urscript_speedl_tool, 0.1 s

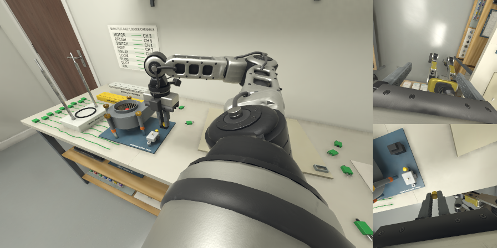R -85 308 404, 0 100 0, 92 0 -40, 14. L -304 51 -131, 0 100 0, 40 0 91, 110. Base. Head -66 38. Camera 493, 0 62 79, 100 0 0

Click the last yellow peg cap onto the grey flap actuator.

speedl(in_tool([0.000, 0.000, 0.000, 0.00, 0.00, 0.00]), a=5) # right
rq_move(255) # right
speedl(in_tool([0.000, 0.000, 0.000, 0.00, 0.00, 0.00]), a=5) # left
rq_move(0) # left
set_base([0.221, -0.005, 0.06])
set_head([0.00, 0.00])
